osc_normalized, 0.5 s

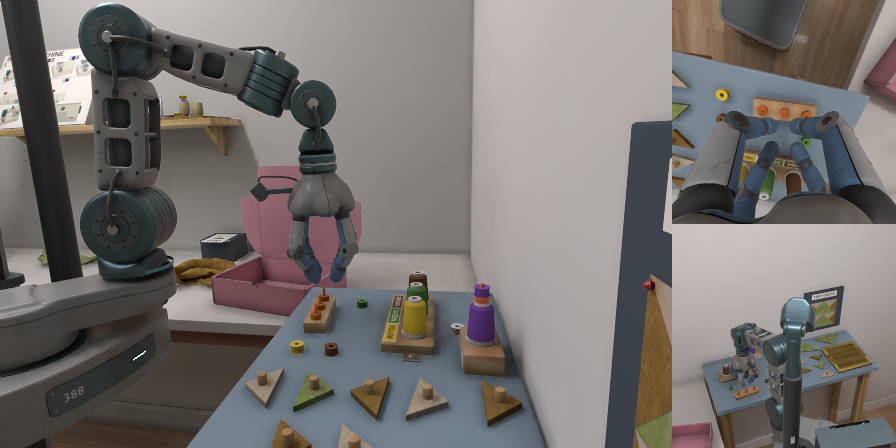R 423 266 87, 2 1 -100, 39 92 2, 30, tips 0 -24 157, 23 0 157, 0 25 157, -23 0 157. Base. Camera 715 -367 301, -38 90 -20, 92 38 -5

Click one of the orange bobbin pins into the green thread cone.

[-0.022, -0.004, -0.022, -0.001, 0.010, 0.000, 0.76, 0.000, 0.022, -0.011, -0.035, 0.000, -0.016, 0.000, -0.038, -0.013, 0.036, 0.000, -0.015, 0.000, 0.000, 0.000]
